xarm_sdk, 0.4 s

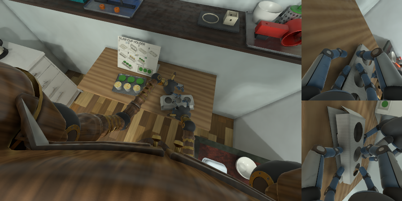R 524 -124 915, 76 19 -62, 60 -57 56, 82, tips 0 -52 179, 51 0 178, 0 50 178, -51 0 179. L 658 -108 915, 14 -75 -65, 18 -62 76, 46, tips 0 33 179, 33 0 179, -13 -33 179, -33 0 179. Camera 93 15 1822, 42 11 -90, 24 -97 0
right.set_servo_cartesian([524.5, -124.0, 915.0, 138.1, -33.3, 72.9])
right.set_gripper_position(358)
right.move_thumb(0.0, -51.6, 178.8)
right.move_index(50.8, -0.1, 178.4)
right.move_middle(-0.1, 50.4, 178.4)
right.move_ring(-50.7, 0.0, 178.5)
left.set_servo_cartesian([657.7, -107.8, 915.3, 130.2, 2.8, 12.5])
left.set_gripper_position(202)
left.move_thumb(0.0, 32.7, 178.8)
left.move_index(32.7, -0.4, 178.9)
left.move_middle(-13.3, -33.2, 178.5)
left.move_ring(-32.6, 0.4, 179.3)

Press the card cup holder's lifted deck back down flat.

right.set_servo_cartesian([542.9, -119.8, 942.1, 132.7, -36.0, 76.1])
right.set_gripper_position(365)
right.move_thumb(0.0, -52.3, 178.8)
right.move_index(50.9, -0.1, 178.3)
right.move_middle(-0.1, 50.5, 178.3)
right.move_ring(-50.8, 0.5, 178.8)
left.set_servo_cartesian([678.7, -101.5, 929.1, 130.3, 3.0, 12.7])
left.set_gripper_position(208)
left.move_thumb(0.0, 32.3, 178.8)
left.move_index(32.8, -0.4, 178.9)
left.move_middle(-10.0, -34.3, 178.6)
left.move_ring(-32.7, 0.4, 179.2)
